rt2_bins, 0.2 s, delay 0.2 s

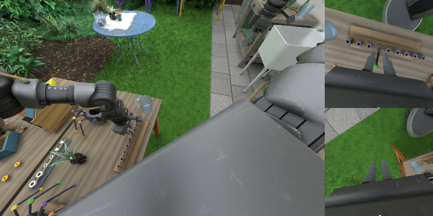R 395 -704 426, 12 7 -99, -54 84 0, 16. L 393 8 147, -3 -3 -100, -70 71 0, 24. Base. Camera 110 -36 717, 46 -28 -84, -51 -86 0

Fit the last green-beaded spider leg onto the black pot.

0 128 128 128 128 128 128 218 128 128 120 128 128 128 200 128 128 128
